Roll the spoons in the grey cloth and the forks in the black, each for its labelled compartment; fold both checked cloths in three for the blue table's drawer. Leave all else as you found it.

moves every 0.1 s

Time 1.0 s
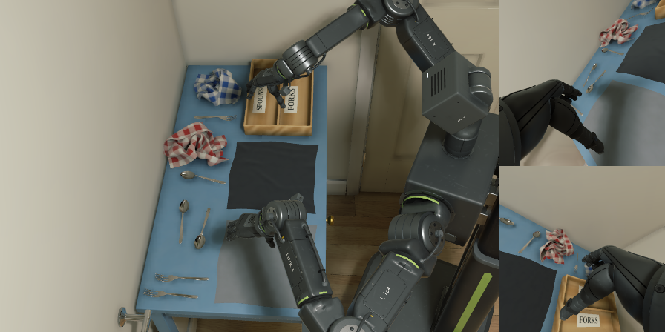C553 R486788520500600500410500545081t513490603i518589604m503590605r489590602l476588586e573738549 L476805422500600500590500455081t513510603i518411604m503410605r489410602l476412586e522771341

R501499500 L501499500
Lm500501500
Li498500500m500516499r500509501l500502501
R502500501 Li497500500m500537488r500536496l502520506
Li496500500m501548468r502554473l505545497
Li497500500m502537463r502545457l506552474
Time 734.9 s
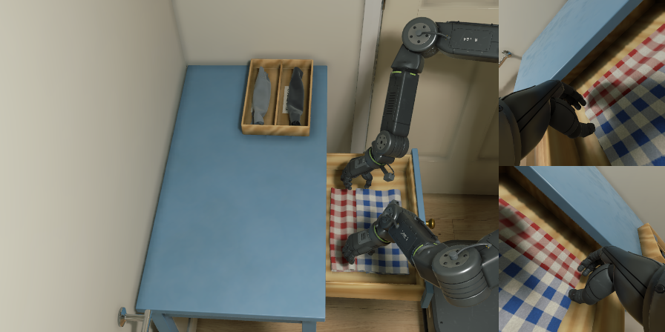C553 R550855491510599499402510514035t512516604i518563605m503563605r489563602l477565592e593763543 L546855435510599499599490491035t512484605i518437605m503437605r489436602l477435592e581766373

R498523500501499507500 L497523500501500507500
R499520500501499506500 L498519500501500506500e502515505
R500516500500499505500 L499516500500500505500
R500514500500499504500 L500514500500500504500
R500512500500499503500 L500512500500500503500
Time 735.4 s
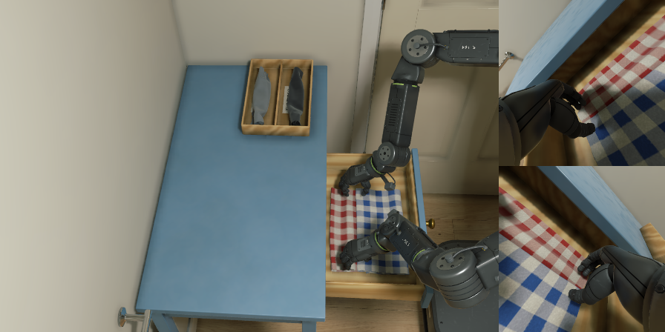C553 R549864491502600499401502513035t512516604i518563605m503563605r489563602l477565592e594770541 L544864436502600499600498491035t512484605i518437605m503437605r489436602l477435592e582773375

R500510500 L500510500
R501508500 L500508500500500502500
R501506500500500501500 L500507500
R501505500 L501505500
R501504500 L501503500
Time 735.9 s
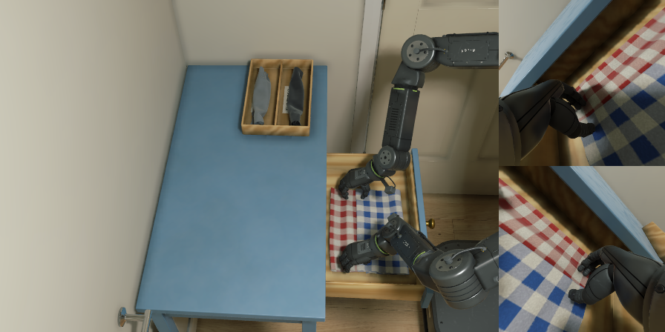C553 R548868491500600500401500512035t512516604i518563605m503563605r489563602l477565592e594773540 L544868436500600500600500491035t512484605i518437605m503437605r489436602l477435592e583777376

hold
L501501500t501501500
hold
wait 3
R502501500t501499500 L503501500
R504501500 L504501500
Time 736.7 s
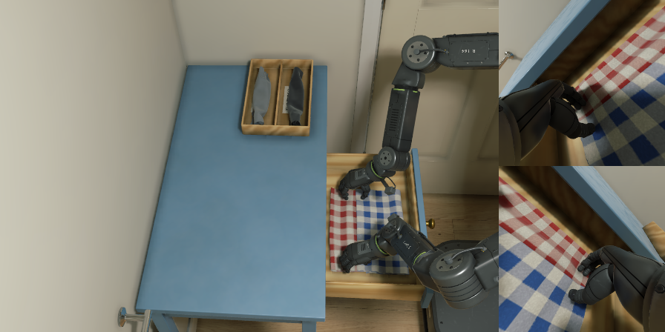C553 R549868491500600500401500512035t512516604i518563605m503563605r489563602l477565592e594774540 L544868436500600500600500491034t512484604i518437605m503437605r489436602l477435592e583777376

R506501500 L506501499
R507500500 L507500499
R508501499 L508501499t502503500
R508501499 L508501499
R508501499 L508501499t501503500
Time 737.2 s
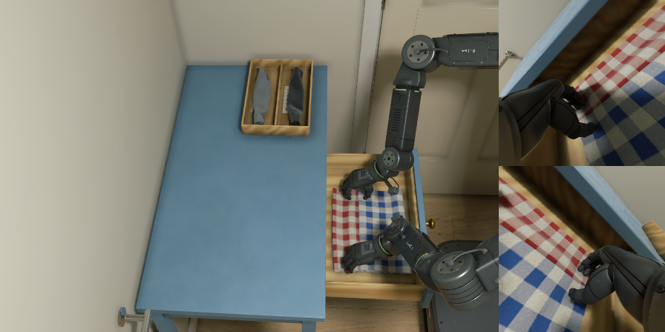C553 R551868490500600500401500512034t513517604i518563605m503563605r489563602l477565592e595774541 L546868435500600500600500491034t513484604i518437605m503437605r489436602l477435592e584777375

Rt500497501
R505501500 L505501500
Rt500496501 L504501500t500503501
hold
R502501500t500495501
hold
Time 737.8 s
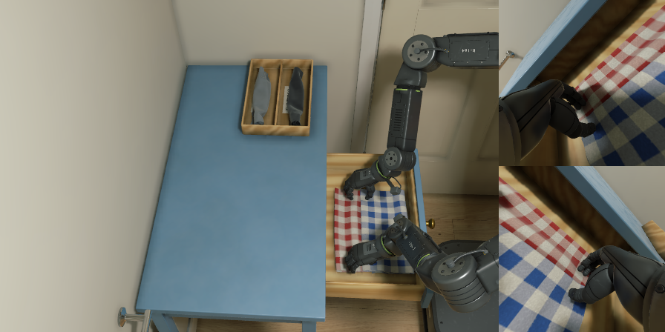C553 R552868490500600500401500512035t513516605i518563605m503563605r489563602l477565592e595774541 L548868435500600500600500491035t513484605i518437605m503437605r489436602l477435592e584777375

hold
Rt500495500 Lt499503500
R501500500 L501500500
R501498500 L501497500e498496501
R500495501 L501495500
R500492501 L500492500
R498492501500500501500t500503500i500499500m500499500r500496500l500496500 L498492500t500497500m500501500r500504500l500504500
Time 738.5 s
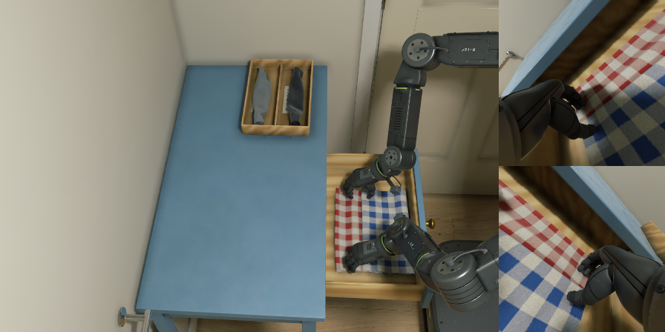C553 R552866490500600500401500512039t513512605i518563605m503563605r489563602l477565592e595773542 L548866435500600500600500491037t513487605i518437605m503437605r489436602l477435592e584776375

R495493500500500502500t500511499i500496500m500498500r500495500l500494500 L495493501500500501500t501490499i500503500m500502500r500506500l500505500
R490495501501500503500t500502500i500501500m501500500r500498500l500498500 L491495501501500503500t500498500i500500501m500501500r500503500l500502500
R486496501501500504500t500506499i500497500m500497500r500496500l500496500 L486496502501500505500t500494499i500503500m500502500r500504500l500504500
R483497502501500505500t499500500i500499500m500498500r500501500l500502500 L483497502501500505500t499501500i500501500m500502500r500498500l500499500
R482498501500500505500t500506499i500497500 L482498502500500504500t500495499i500503499
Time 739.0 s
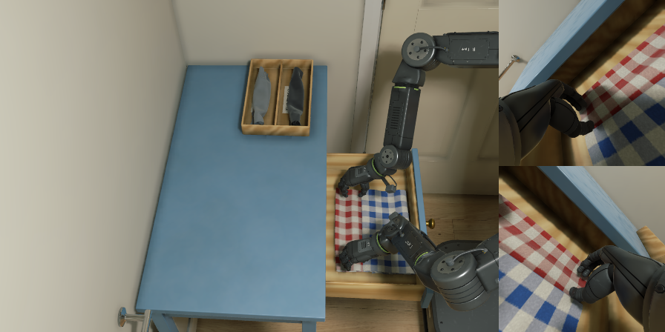C553 R547865491495600501401495512029t512519604i518560605m503560605r489559602l476561592e594773541 L542865436495600501600505491028t513480604i517440605m503439605r489441602l477439592e583776375

R482499502t500500501m500499500l500502500 L482499502500500503500t500501500i500501500m500502500r500498500l500499500
R482501502500500502500t501504500i500498500m500498500 L482500501t500496500i500502500e496499510
R482502502t500499500i500499500m500499500r500499500l500499500 L482502501t500501501i500500501r500501500
R482503502 L482503501t500497500i500501500m500501500
R485503501t500499500i500499500m500499500r500498500l500498500 L484504502t501492498i500504499m500503499r500502500l500501500
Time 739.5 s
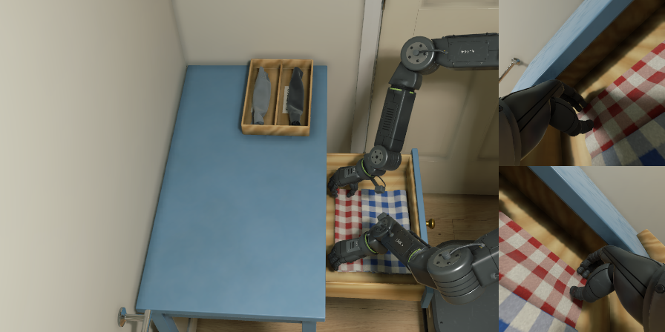C553 R539866492493600501401493512026t513521604i518559605m503559605r489559602l476561592e593773538 L534866436494600500599506491024t513478604i517441605m503441605r489440602l477439592e582776378

R488502501 L488503501t500501500i500501500m500501500
R492501501 L492501501
hold
R499500500
hold
hold
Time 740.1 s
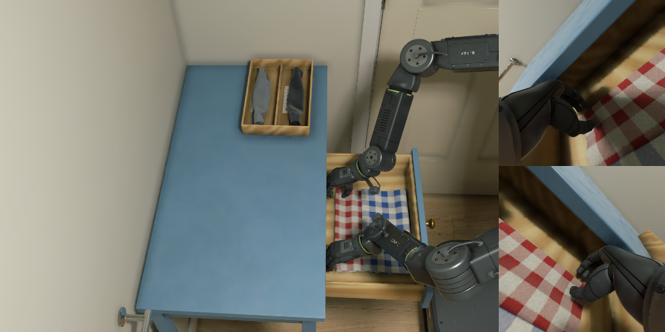C553 R536866492493600501401493512025t513521604i517558605m503558605r489558602l476560592e593774537 L531866437493600501599507491025t513479604i517442605m503442605r489442602l477439592e582776380

hold
R501500500500500499500 L501501500
R501501500500499498500t500501500 L501502500500500498500i500501500l500501500
R501502500500499497500 L501503500500500497500
R501503500500499496500 L501503500500500495500r500501500
R502505500499499494500 L501504500499500495500t500499500m500501500
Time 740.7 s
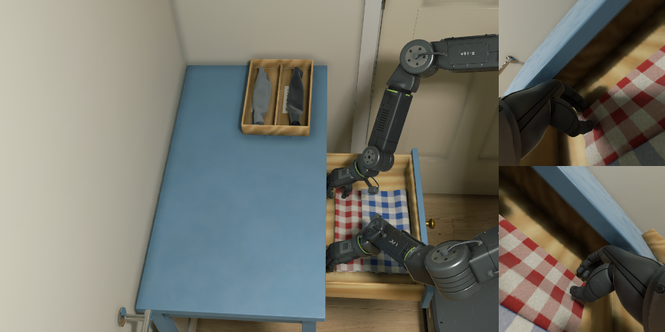C553 R536867492497600500401497511024t513521604i517558605m503558605r489558602l476560592e592774536 L531868437497600500600503491024t513479604i517443605m503442605r489442602l477440592e582777381

R502505500499499494500i500501500r500499500l501499500 L501504500499500494500t500500501m500499500
R501504500499499495500i500499500m500499500 L502504500499500495500t500499500m500501500
R501502500500499496500 L502503500500500496500
R501501500500500498500i500499500
hold
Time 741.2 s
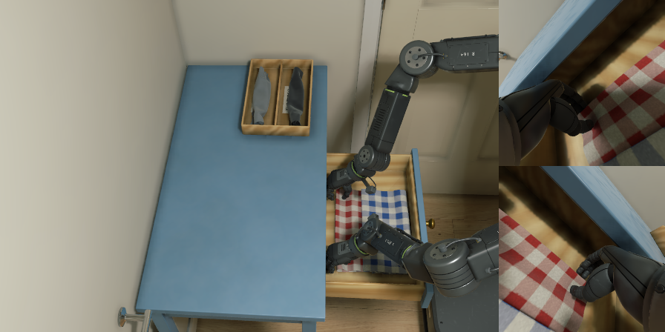C553 R536869492503600500401503510022t513522604i517557605m503557605r489557602l477559592e592773535 L532869437503600500600497491023t513478604i517443605m503443605r489443602l477440592e581776382

hold
R502500500t500501500i500498500m500498500r500498500l500498500 Lt500499500i500502500m500502500r500502500l500502500
Rt500503500i500499500m500499500r500495500l500494500 Lt500496499i500503499m500501500r500506500l500507500
R503501500t500501500i500499500m500498500r500498500l500498500 L502500500t501490498i500506499m500502500
R503501500t500501500m500499500r500495500l500495500 Lt501489497i500506498m500502499r500505500
R503501500t500507498i500496499m500498499 Lt501486496i500507498m500504499
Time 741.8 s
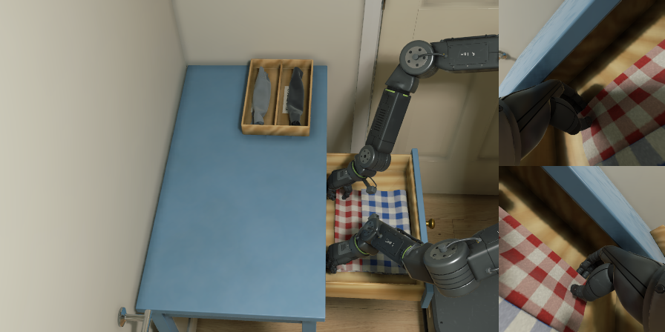C553 R537869492503600500401503511019t513524604i517556605m503555605r489554602l477555592e592773535 L532869437503600500600497491012t513471603i517448604m503445605r489448602l476447592e581776382

R503501500t500503500i500496500m500496500r500498500l500498500 L501500500t501488496i500507498m500504499r500502500l500502500
hold
Rt500502500i500499500m500499500r500499500l500499500 Lt501494498i500504499m500503499r500502500l500502500
Rt501510497i500495499m500498499r500497500l500497500 Li500505499r500502500l501502500
Rt502516494i500492497m500496498r500496500l500496500 L501499500t501494498m500503500r500502500
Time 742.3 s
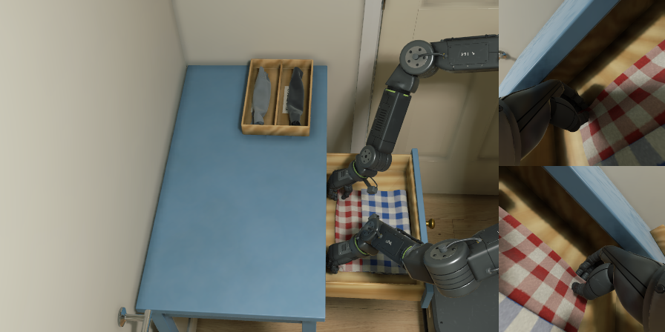C553 R537869492503600500401503511010t513529603i517551605m503552605r489551602l477552592e592773535 L532869437503600500600497491000t514463601i518451604m503450604r489451602l476449592e581776382

Lt501493498i499506499r500502500l500502500
Rt501509497 Lr500502500
Rm500498500 Lt501492497i499507498m500503499r500502500l500502500
Rr500499500l500499500 Lt501491496i500508497m500503499r500502500l500503500
R501499500i499494499m500498500 Lm500503499r500502500
